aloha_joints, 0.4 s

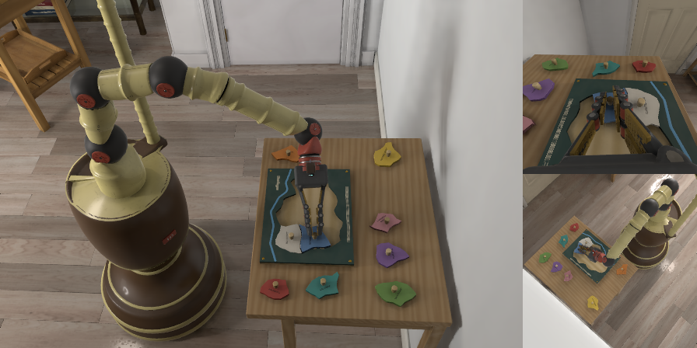R joints -36 8 63 54 117 -67 118, 687 194 51, 55 -62 -56, -75 -66 1, 13. Torso joints 46. Camera 1145 -432 1239, -46 45 -77, 76 65 -8
[-0.627, 0.139, 1.093, 0.947, 2.036, -1.174, 2.053, 0.10, 0.046]

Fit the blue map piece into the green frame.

[-0.623, 0.135, 1.099, 0.953, 2.032, -1.168, 2.058, 0.00, 0.046]
